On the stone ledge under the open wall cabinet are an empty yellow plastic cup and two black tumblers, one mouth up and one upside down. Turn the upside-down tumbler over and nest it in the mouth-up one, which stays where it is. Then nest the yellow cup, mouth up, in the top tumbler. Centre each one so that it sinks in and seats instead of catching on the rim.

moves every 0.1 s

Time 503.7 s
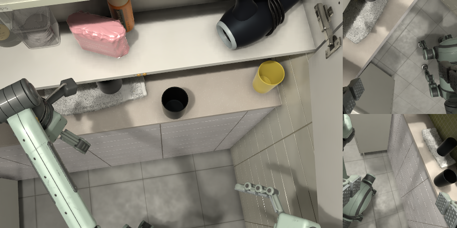C575 R529669243437574524530495595116e598677169 L441684288500600500587500450116e477654217

hold
R497498502499498500500
R493496505498494501500
R487494510497488503500
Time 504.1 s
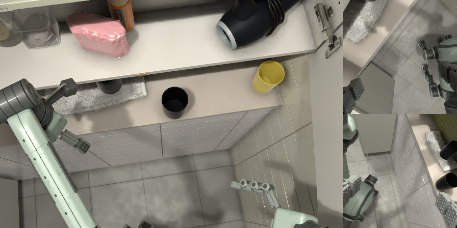C575 R527668244435574518524497597116e596676172 L441684288500600500587500450116e477654217

R480491516496482506500
R473491521497478509500
R468493524499476513500
R464497526502476517500
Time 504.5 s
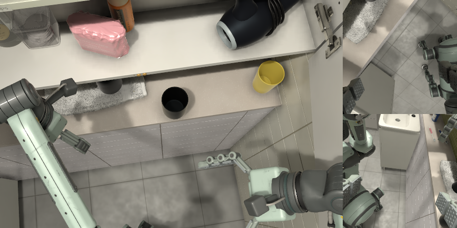C575 R514664254422563491490501599116e584679193 L441684288500600500587500450116e477654217

R462503528505478520500
R461509529508483521500e478526536
R460515529510487522500e485531530
R461520528511492523500e494537526
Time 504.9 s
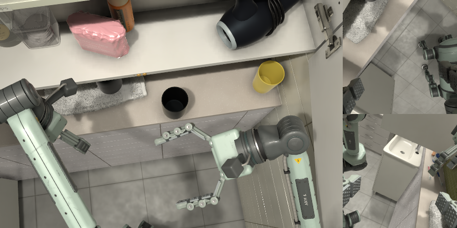C575 R497669266411538476467481593116e573690211 L441684288500600500587500450116e477654217

R462525530511496523500e498542522
R465530530511500521500
R466533529510504519500
R469534528508508517500
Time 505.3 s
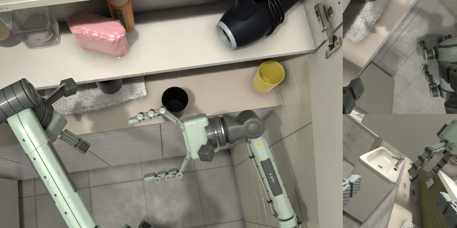C575 R481683279403512481478458588116e572709220 L441684288500600500587500450116e477654217

R471537529506510516497
R473538529504513514500
R475539529501515512500
R479539529499517511500e502543499
